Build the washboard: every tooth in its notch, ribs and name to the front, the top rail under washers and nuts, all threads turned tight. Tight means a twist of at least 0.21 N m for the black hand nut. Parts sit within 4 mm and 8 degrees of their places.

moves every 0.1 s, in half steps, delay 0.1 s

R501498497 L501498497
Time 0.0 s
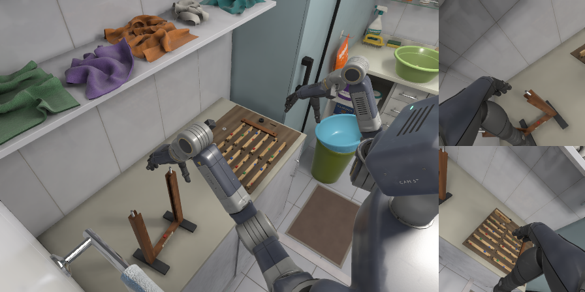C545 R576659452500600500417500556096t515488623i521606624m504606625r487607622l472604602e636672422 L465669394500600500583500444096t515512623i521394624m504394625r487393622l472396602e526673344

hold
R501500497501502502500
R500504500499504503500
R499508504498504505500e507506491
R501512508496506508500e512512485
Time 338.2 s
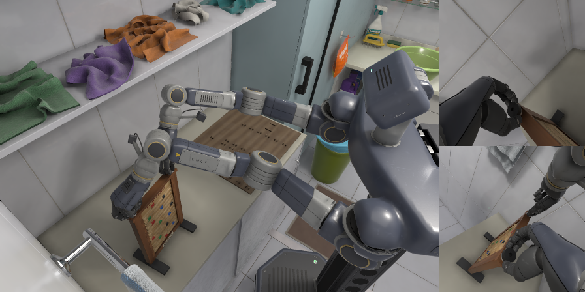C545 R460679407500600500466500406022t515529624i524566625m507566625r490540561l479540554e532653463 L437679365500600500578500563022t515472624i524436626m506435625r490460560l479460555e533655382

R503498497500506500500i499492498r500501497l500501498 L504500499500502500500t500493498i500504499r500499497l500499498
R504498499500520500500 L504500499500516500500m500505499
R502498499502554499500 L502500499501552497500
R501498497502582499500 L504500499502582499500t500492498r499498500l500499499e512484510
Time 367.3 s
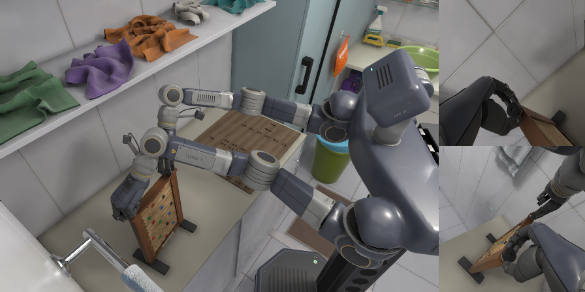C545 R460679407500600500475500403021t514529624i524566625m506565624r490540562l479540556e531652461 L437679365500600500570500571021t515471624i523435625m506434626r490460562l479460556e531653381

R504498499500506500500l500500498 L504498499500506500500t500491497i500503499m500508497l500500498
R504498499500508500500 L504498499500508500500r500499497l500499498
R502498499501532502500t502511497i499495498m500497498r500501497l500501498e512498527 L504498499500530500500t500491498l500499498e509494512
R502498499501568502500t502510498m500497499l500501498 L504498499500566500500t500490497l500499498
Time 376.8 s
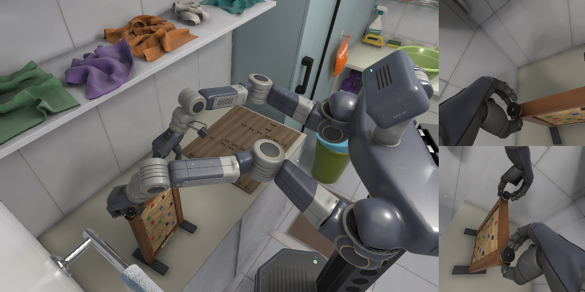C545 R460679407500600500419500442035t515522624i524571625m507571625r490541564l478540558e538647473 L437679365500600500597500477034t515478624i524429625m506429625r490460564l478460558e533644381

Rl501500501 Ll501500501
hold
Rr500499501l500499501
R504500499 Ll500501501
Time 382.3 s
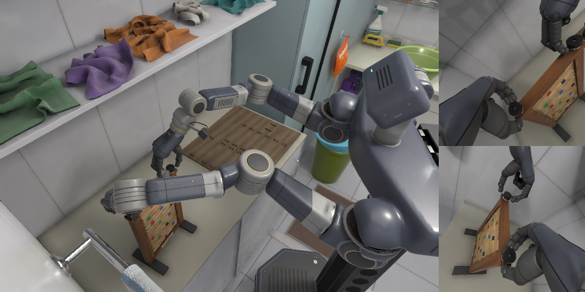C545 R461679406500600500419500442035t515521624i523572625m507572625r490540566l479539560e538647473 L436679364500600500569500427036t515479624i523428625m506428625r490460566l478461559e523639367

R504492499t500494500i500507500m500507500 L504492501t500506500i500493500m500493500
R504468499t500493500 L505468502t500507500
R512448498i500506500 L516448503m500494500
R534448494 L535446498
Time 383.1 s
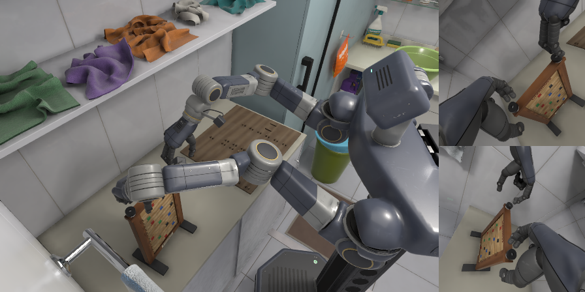C545 R471666405500600500419500442049t515515624i523579625m507579625r490540566l479539560e542639477 L447666363500600500568501427049t515485624i523421625m506421625r490460566l478461560e529636374

R552480490e515484512 L552480492e515502518
R523492494 L525492493e502508506
hold
R499500498
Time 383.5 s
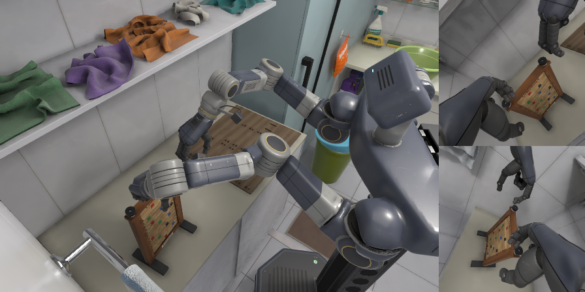C545 R483662403500600501419500442049t515514624i523579625m507579625r490540566l479539560e545636480 L459661361499600500568500427049t515485624i523421625m506421625r490460566l478461560e534636379

hold
hold
hold
R506496498 L504496499
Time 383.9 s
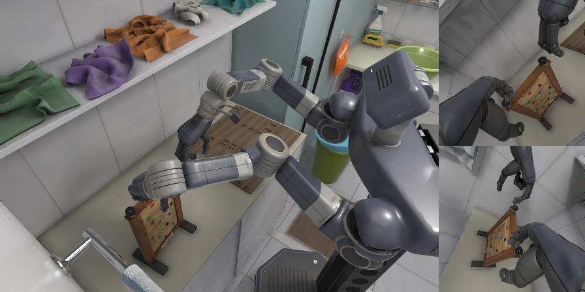C545 R483662403500600500419501442049t515514624i523579625m507579625r490540566l479539560e545636480 L459661361500600500568500427049t515485624i523421625m506421625r490460566l478461560e533636379

hold
L503498497
hold
hold
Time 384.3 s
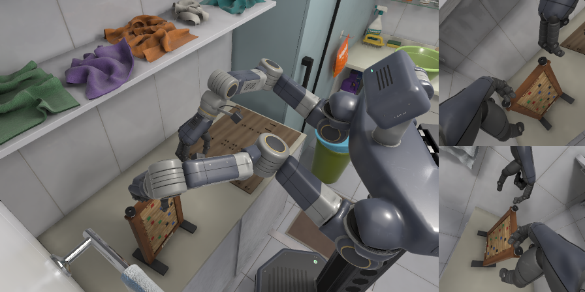C545 R483661403500600501419501442049t515514624i523579625m507579625r490540566l479539560e545636480 L459661361500600500568500427049t515485624i523421625m506421625r490460566l478461560e533636379

hold
hold
hold
hold
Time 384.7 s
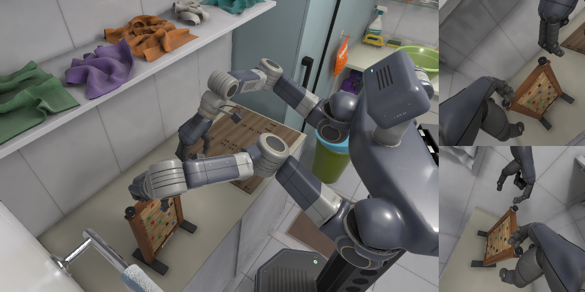C545 R483661403500600500419501442049t515514624i523579625m507579625r490540566l479539560e545636480 L459661361500600500568500427049t515485624i523421625m506421625r490460566l478461560e533636379

hold
hold
hold
hold
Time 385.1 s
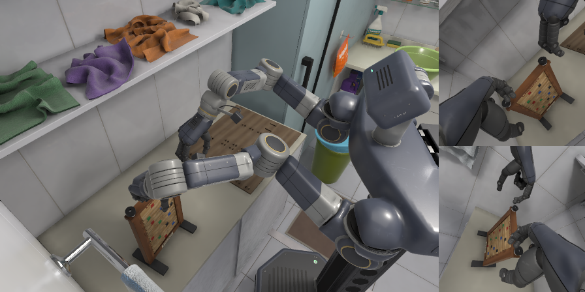C545 R483661403500600500419501442049t515514624i523579625m507579625r490540566l479539560e545636480 L459661361500600500568500427049t515485624i523421625m506421625r490460566l478461560e533636379

done
